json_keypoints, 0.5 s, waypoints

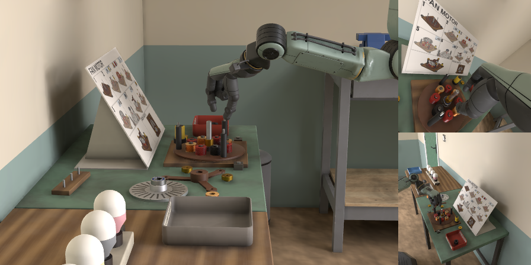R 537 -62 137, 12 -21 -97, 64 -73 24, 19, tips 19 30 149, 20 83 150, 8 52 89, -13 49 79. Base. Camera 529 1663 511, 4 -97 -25, -100 -4 -1
{"arm": {"points": [522.2, -36.4, 253.5, 524.3, -47.6, 132.5, 549.3, -76.1, 141.8], "thumb": [19.3, 29.6, 148.5], "index": [19.8, 83.0, 150.0], "middle": [8.2, 52.4, 89.0], "ring": [-13.3, 48.8, 79.3]}, "base": [0.0, 0.0, 0.000]}

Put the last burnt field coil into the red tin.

{"arm": {"points": [536.4, -31.5, 243.0, 546.4, -21.8, 122.2, 546.7, -60.6, 125.4], "thumb": [20.0, 29.1, 148.7], "index": [19.5, 82.7, 150.0], "middle": [8.0, 52.6, 88.6], "ring": [-13.3, 48.8, 79.0]}, "base": [-0.1, 0.0, 0.000]}
